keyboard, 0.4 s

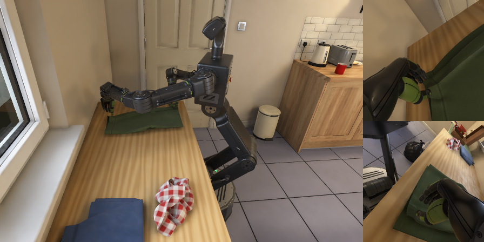R -7 722 1448, 0 100 1, 18 1 -98, 22, tips 15 28 125, 21 65 125, 4 65 125, -12 66 122, -27 68 109. L -396 701 1263, 0 100 0, 35 0 -94, 22, tips 15 -28 125, 21 -66 126, 4 -65 125, -13 -66 121, -27 -68 109. Base. Camera 1574, 3 51 86, 100 -5 0

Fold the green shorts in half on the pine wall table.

R> d1 f15 w1 L> a1 f21 x1
